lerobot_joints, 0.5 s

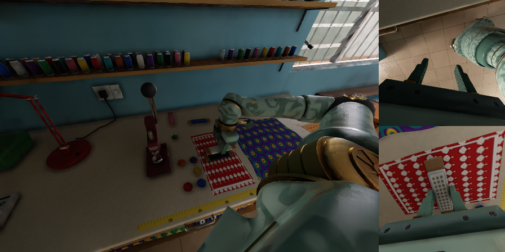R joints 121 100 -119 133 -132 102 -57, 324 -417 205, 1 -1 -100, -86 51 -1, 34. L joints 81 64 -65 144 133 -125 67, 334 238 266, 0 0 -100, -82 -57 1, 59. Torso joints 249. Base. Head -45 40. Camera 164 -60 634, 54 -54 -64, -71 -71 0
{"right_j1.pos": 121.1, "right_j2.pos": 100.1, "right_j3.pos": -119.4, "right_j4.pos": 133.1, "right_j5.pos": -131.8, "right_j6.pos": 102.1, "right_j7.pos": -56.9, "right_grip.pos": 31, "left_j1.pos": 80.7, "left_j2.pos": 63.9, "left_j3.pos": -65.3, "left_j4.pos": 144.0, "left_j5.pos": 133.4, "left_j6.pos": -125.2, "left_j7.pos": 66.9, "left_grip.pos": 54, "t1.pos": 248.6, "forward.pos": 0.0, "left.pos": 0.0, "turn_left.pos": 0.0, "pan.pos": -45.0, "tilt.pos": 39.9}

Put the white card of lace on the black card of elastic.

{"right_j1.pos": 118.9, "right_j2.pos": 99.4, "right_j3.pos": -122.5, "right_j4.pos": 131.6, "right_j5.pos": -131.3, "right_j6.pos": 95.7, "right_j7.pos": -55.0, "right_grip.pos": 27, "left_j1.pos": 80.7, "left_j2.pos": 63.9, "left_j3.pos": -65.3, "left_j4.pos": 144.0, "left_j5.pos": 133.4, "left_j6.pos": -125.2, "left_j7.pos": 66.9, "left_grip.pos": 54, "t1.pos": 248.6, "forward.pos": -0.1, "left.pos": -0.2, "turn_left.pos": 0.0, "pan.pos": -44.9, "tilt.pos": 39.9}
